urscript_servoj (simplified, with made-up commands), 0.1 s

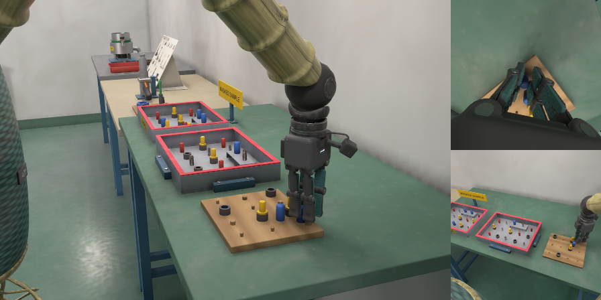R joints 139 20 25 104 -42 -50 85, 742 -168 46, 0 0 -100, -73 -68 0, 16. Torso joints 482. Camera 480 -945 428, 14 94 -31, 99 -15 -2
servoj([2.4259, 0.3528, 0.4425, 1.8068, -0.7281, -0.8805, 1.4782])
rq_move(218)
set_torso([0.482])

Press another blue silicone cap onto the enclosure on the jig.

servoj([2.4463, 0.3547, 0.4462, 1.8038, -0.7141, -0.9017, 1.4692])
